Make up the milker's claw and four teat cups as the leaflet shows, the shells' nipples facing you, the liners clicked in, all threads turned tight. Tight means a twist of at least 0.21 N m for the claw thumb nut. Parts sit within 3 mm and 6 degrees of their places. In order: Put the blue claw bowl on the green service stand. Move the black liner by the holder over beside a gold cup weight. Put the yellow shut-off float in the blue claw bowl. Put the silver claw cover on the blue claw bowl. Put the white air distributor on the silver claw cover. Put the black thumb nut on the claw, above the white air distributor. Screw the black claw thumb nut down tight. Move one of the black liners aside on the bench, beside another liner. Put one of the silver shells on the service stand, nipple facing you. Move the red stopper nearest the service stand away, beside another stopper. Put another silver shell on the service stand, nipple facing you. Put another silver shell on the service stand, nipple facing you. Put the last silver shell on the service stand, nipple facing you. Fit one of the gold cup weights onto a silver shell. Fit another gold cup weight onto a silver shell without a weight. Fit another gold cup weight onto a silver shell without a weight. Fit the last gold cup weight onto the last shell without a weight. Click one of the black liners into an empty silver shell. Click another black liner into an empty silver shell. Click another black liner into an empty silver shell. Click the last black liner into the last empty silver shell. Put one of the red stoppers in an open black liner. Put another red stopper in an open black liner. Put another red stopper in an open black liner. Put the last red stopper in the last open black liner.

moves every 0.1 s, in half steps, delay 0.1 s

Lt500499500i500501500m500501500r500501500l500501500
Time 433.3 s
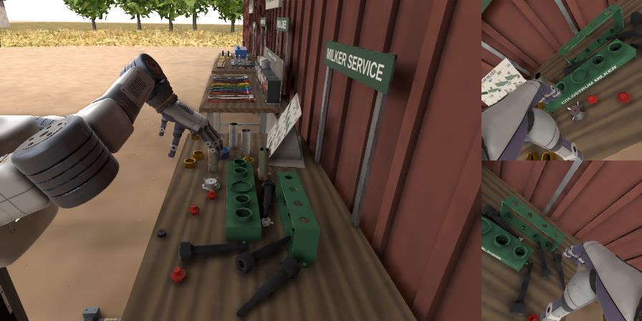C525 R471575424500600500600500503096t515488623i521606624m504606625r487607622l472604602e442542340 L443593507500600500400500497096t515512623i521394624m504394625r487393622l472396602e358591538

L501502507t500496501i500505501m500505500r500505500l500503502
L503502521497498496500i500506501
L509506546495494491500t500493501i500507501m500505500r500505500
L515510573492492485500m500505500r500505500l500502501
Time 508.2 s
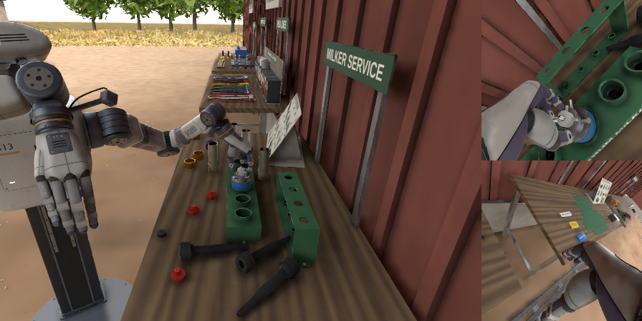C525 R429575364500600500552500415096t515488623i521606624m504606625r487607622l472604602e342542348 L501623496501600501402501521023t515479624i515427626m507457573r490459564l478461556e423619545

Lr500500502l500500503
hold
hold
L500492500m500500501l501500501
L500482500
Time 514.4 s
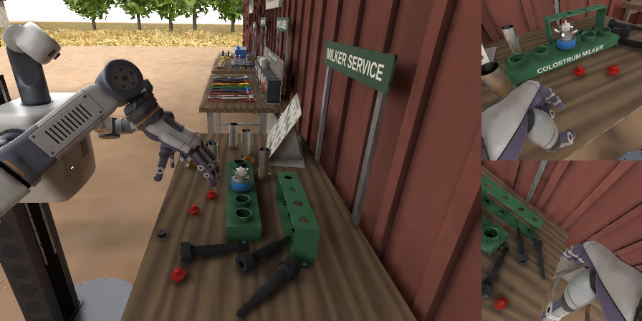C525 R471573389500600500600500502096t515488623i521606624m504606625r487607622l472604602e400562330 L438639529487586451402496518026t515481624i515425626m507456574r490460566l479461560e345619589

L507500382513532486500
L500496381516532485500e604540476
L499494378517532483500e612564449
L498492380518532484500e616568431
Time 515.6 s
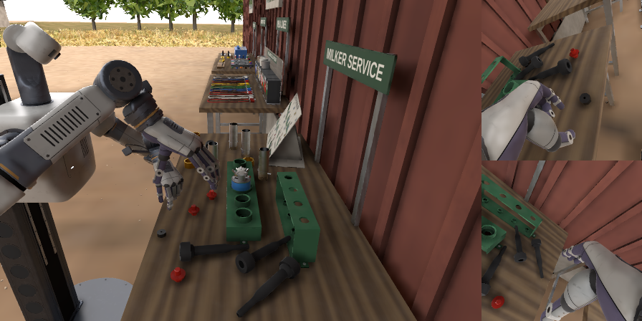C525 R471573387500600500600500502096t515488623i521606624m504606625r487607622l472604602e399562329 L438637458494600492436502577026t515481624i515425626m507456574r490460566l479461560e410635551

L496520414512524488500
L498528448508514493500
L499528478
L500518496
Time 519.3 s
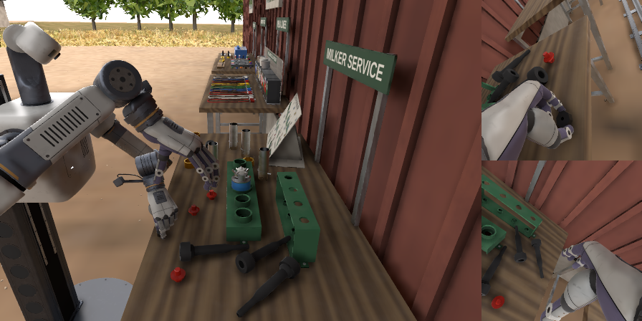C525 R471573387500600500600500502096t515488623i522605624m504606625r487581621l473592607e399562329 L437654443500600500447500585013t516473624i515435625m507456564r490459557l478459552e413639538

Rr502473451l505458452
Rr501495472
Rl500500484
Rl501500498
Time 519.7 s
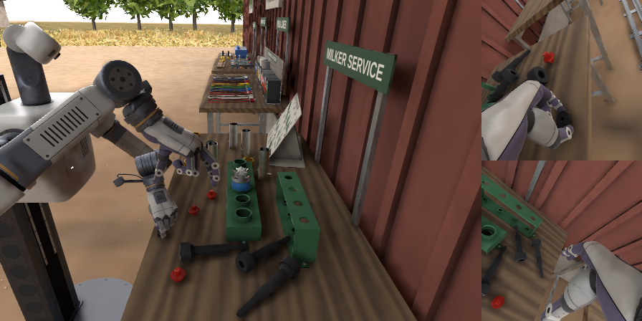C525 R471573387500600500600500502096t515488623i524605624m506606625r490540568l478538563e399562329 L437654443500600500447500585013t516473624i515435625m507455563r490458556l478458551e413639538

Rt500505501i500492501m500495500r500500499l501501497 L500492500
L500480500
R502502505501502498500i500493500m500495500 L502458501
R502508514505504498500t500506500i500498500m500495500 L505432504500498500500
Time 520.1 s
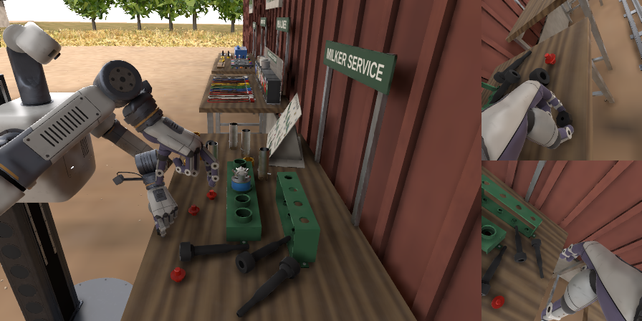C525 R471573387500600500600500502092t515492624i524598625m506602625r490540566l479539560e399562329 L437651443500600500447500585013t516473624i515435625m507455563r490458556l478458551e414638537

R506520534511508496500m500495500 L524424520500486500500
R511532556517512492500t500511502i500495501m500495500r500501499l500500499 L553434542500470500500
R515542577522516490500t500501500i500499500m500498500l500499500 L575448561500458500500
R518550590527520488500i500501500 L584454570500452500500
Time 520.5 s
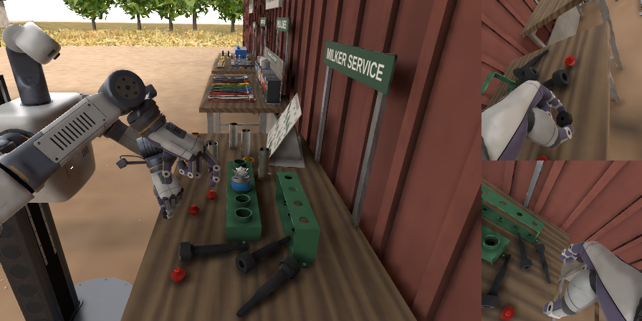C525 R473578395504600509600496495079t515500625i524594626m506596625r490540566l479539559e400563330 L444637448500600500436500577013t516473624i515435625m507455563r490458556l478458551e419633536

R517554596530522488500l500500501 L584456570500450500500
R517556596531524486500r500500501 L583456567500450500500
R518556599531524486500t500499500e553516533 L585454568500450500500t499487497r499499499
R518556599531524486500 L585454568502452501500
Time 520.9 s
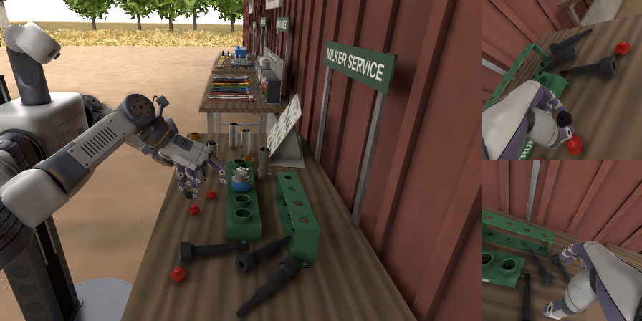C525 R477589416516595527597490478083t515498624i524597626m506596625r490541566l479539560e408567334 L461628462500600499414500550013t516473624i515435625m507455563r490458556l478458551e422628540

R518556599530522488500 L585454568502452501500
R519556597530522488500 L583456567501452498500
R518556599533524487500 L585456568501450498500
R517556601533524487500 L582456569500452500500
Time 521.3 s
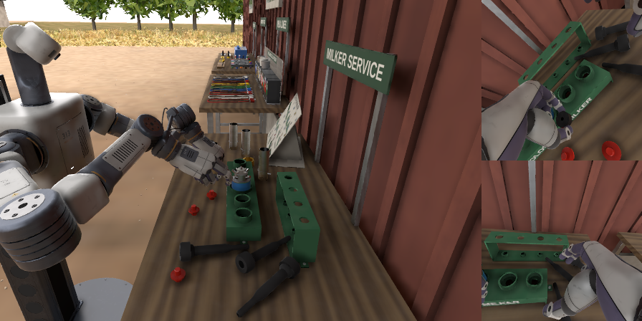C525 R481600436530586542591488461084t515497624i524597626m506596625r490541566l479539560e421572344 L478619477499600500402500518013t514473624i515435625m507455563r489457556l478458551e427621542

R517558601531524486500 L583454567500452500500
R518558599531524486500 L583454567501452498500
R518558599531524486500 L575468561501456498500t502487497
R517558601530524488500e545554607 L560492550501464498500
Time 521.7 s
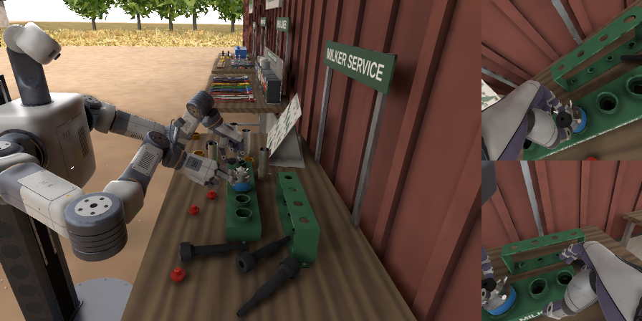C525 R485611457545571554582490444084t515497624i524597626m506596625r490541566l479539560e434584361 L495610490499600499401499485013t514473624i515435625m507455563r489457556l478458551e432612541

R516556602530522488500e546496614 L538516531503478499500
R519556601531522486500e547446628 L517528515
R521552592526522486500e537446630 L503526504500498500500
R525550580522518490500e521474616
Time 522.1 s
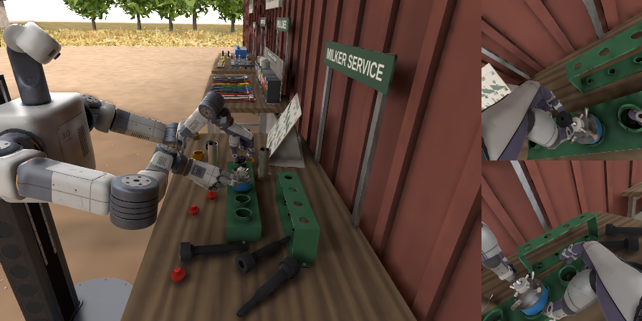C525 R489622478560554559572496430084t515497624i524597626m506596625r490541566l479539560e444586384 L502613496499600500404499471013t515473624i515435625m507455563r489457556l478458551e433610541

R525542560515512496500e509496586 L498504499
R523530537e502504552 L501500498501500498500
R514518518503502499500e501502527
R506508505e500502509
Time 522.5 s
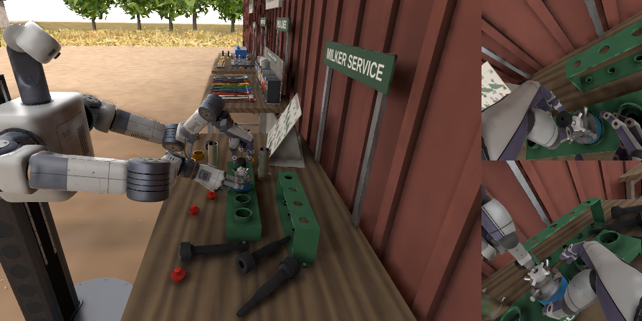C525 R494630489566547558566500425084t515497624i524597626m506596625r490541566l479539560e446583403 L502614496500600500404500471013t515473624i515435625m507455563r489457556l478458551e433611541

hold
hold
hold
R505504504 L496504498499500502500t501483495i503516495
R511510510 L497508496498500504500t502475491i504524491m500500501r500500501
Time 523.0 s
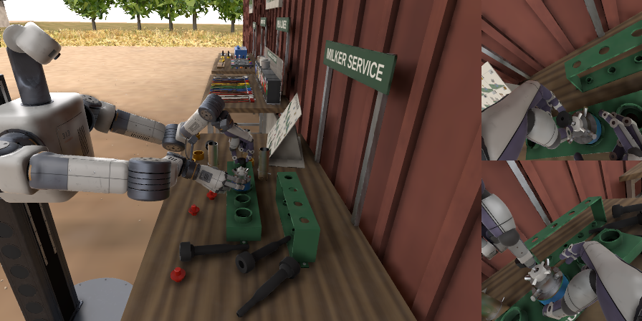C525 R495630489566547559566500425084t515497624i524597626m506596625r490541566l479539560e446583404 L502614496500600500404500471013t515473624i515435625m507455563r489457556l478458551e433611541

R517516517 L497512496498500504500t502473491i504526490
R521520521e499506526 L500514500t502473491
R520520523e498506528 L500514500i505527490r500499499
R518516517e499502522 L500512500m500500499
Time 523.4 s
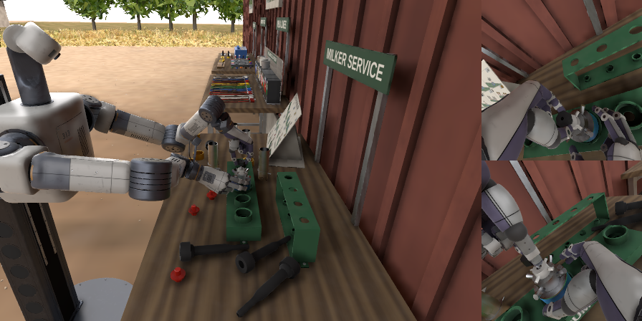C525 R498633492566547559566500425084t515497624i524597626m506596625r490541566l479539560e446585407 L502616495498600499404498471012t515472624i515436625m507455563r490457556l478458551e432612541

R512512512e499504517 L500510500
R510510507 L500510500
R506506505
L498502499
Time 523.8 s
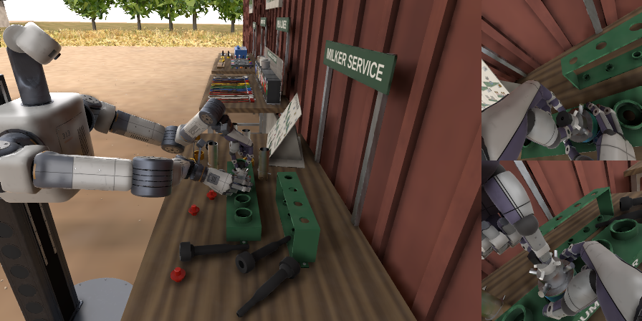C525 R501636495566547559566500425084t515497624i524597626m506596625r490541566l479539560e446585411 L502618496498600499404498471012t515472624i515435625m507455562r490457556l478458551e432613541

hold
Rt500506500i500496500m500495500
hold
Ri500496500m500495500
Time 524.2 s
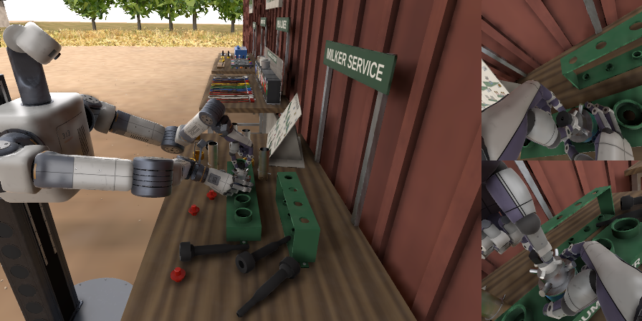C525 R501636496566547559566500425079t515500624i524595626m506594625r490541566l479539560e446586412 L502618496498600499404498471012t515472624i515435625m507455562r490457556l478458551e432614541

Rt500505500i500496500m500495500
Rt500505500i500496500m500495500
Rt500505500i500496500m500495500
Rt499500500i500496500m501500500
Rt500499500i500496500
Rt500506500i500498500m500497500r500500499l500500499
Rt501519499i499494500m500491499r500500497l500500497
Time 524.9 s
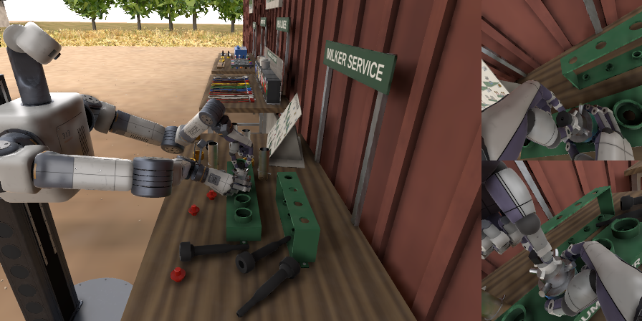C525 R501636495566547558566500425069t515504624i524588625m507589625r490541566l479539560e446586412 L502618496498600499404498471012t515472624i515435625m507455562r490457556l478458551e432614541

Rt502529497i499488500m499486498l501500497
Rt502531496i499486500m500485498r500500497
Rt502531495i499484499m500484497r500500497l501501497
hold
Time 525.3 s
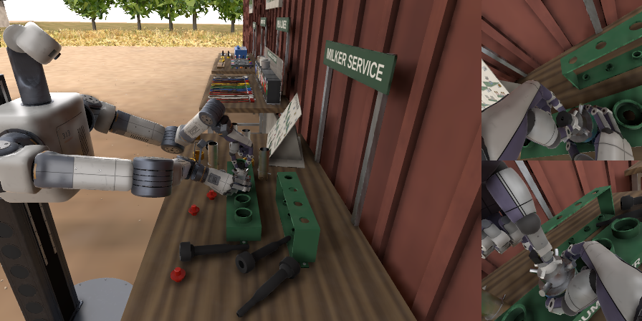C525 R501636496566547559566500425065t515507624i524588626m506588625r490540563l479539557e446586412 L502618496498600499404498471012t515472624i515435625m507455562r490457556l478458551e432614541

R500502500r500500497
R500504500r500500497l500500498
R498506499
Rr500501497l500500498
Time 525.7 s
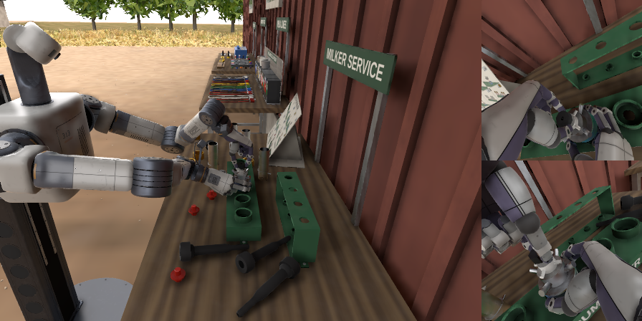C525 R501636496566547559566500425065t516507624i524587625m507588625r490540560l479540554e446586412 L502618496498600499404498471012t515472624i515435625m507455562r490457556l478458551e432614541

hold
R500504500l500501498
hold
Rr500501499
Lt501487496i502515495
L500502500t500501500i500501500
Rt500531496r499501499l500501500 Lt500502500i500498500
L501500503501500498500t500504500i500496500
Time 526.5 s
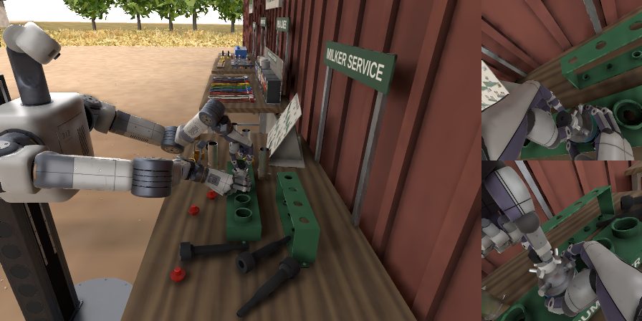C525 R501637496566546559566500425065t516507624i524587625m507588625r490542557l478541551e446586412 L502618496498600499404498471014t515473624i515434626m507455562r490457556l478458551e432614541

L500500504501488498500t500507500i500493500m500501503r500501502l500501501
L501500503501468498500m500501507r501504504l501502505
L502500501500454500500t500503500m499501509r500501505l500501503
L502500496500448500500i500500499r500501503l501501506e521466483
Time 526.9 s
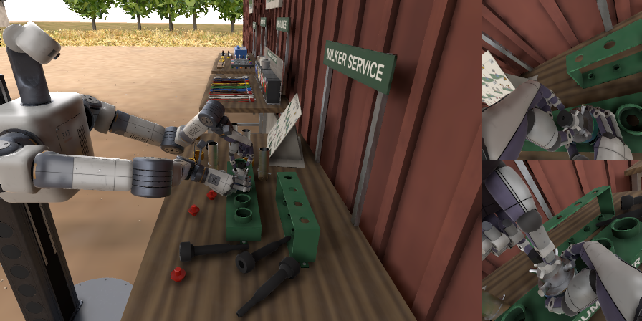C525 R501637496566546559566500425065t516507624i524587625m507588625r490543556l478542551e446586412 L502618496499600499409499458023t514480624i515427626m507457567r490459559l478460554e432614540

L502500496500446500500t500494500i500507499m500500506r500500507l501501505e532408521
L502500501502438501500i500506500e536362537
L501500507501434503500i500504500e531356519
L500500504499438502500t500496500i500504500e522378495
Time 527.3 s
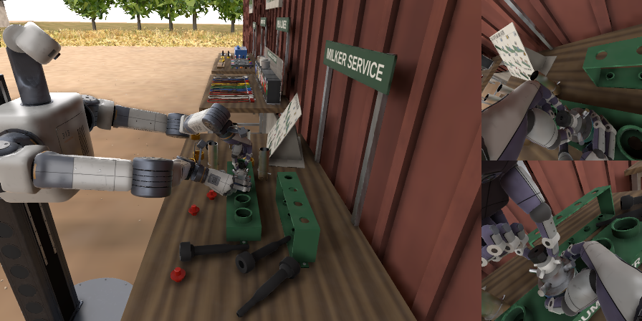C525 R501637496566546559566500425065t516507624i524587625m507588625r490543556l478542551e446586412 L502619496499600500433500426016t515475624i515431625m507457574r490460566l479461559e438598541

L501498503498460499500i500505500e514422489
Re499498502 L502496501500494500500t500501500e504454506
L502498501500548500500t501497499i500502499e486456549
L500498500500592500500t502491498i501507498m500500497r500500498l500500498e470462583
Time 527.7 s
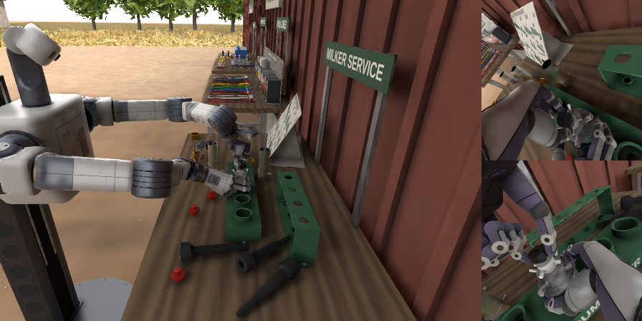C525 R501637495566546559566500425065t516507624i524587625m507587625r490543556l478542551e446586412 L502618496499600500447500415015t514475624i515434626m507457574r490460566l479461559e441580541

L497502501499616502500t502485496i502511496r500500497
L499500502499622502500i502512497m500500497l501500497
L499500502498622499500t499486497i502513497m500500497r500500497
L499500502498620499500m500500497r500500497l501499498
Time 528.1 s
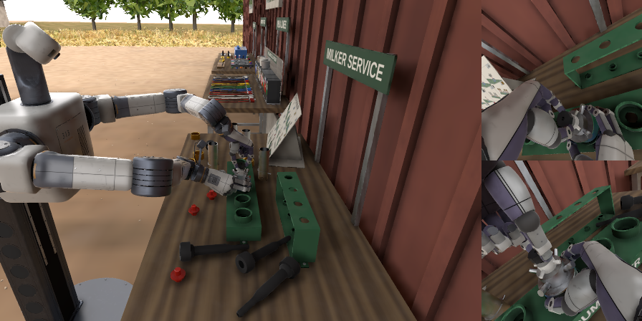C525 R501637496566546559566500425065t516507624i524587625m507587625r490543556l478542551e446586412 L502618496498600500403498477012t517472624i515435625m507457571r490460564l479461557e434576558

L499500502498614499500i502513496m500500497l500500498
L502500501498606499500t498488497i502514496m500500497r500500497l500500498
L502500501499600497500
L501500503498598499500m500500497r500500497l500499498
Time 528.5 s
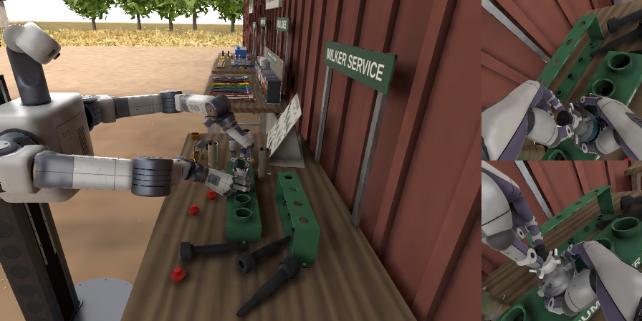C525 R501637496566546559566500425065t516507624i524587625m507587625r490543556l478542551e446586412 L501618496498600501414498551011t516472624i515434625m507456568r491460560l479460554e427580568

L501500503498598499500
L504500502498602499500m500500497r499499498l500499498
L504500502498606499500e539508439
L502500501500612500500
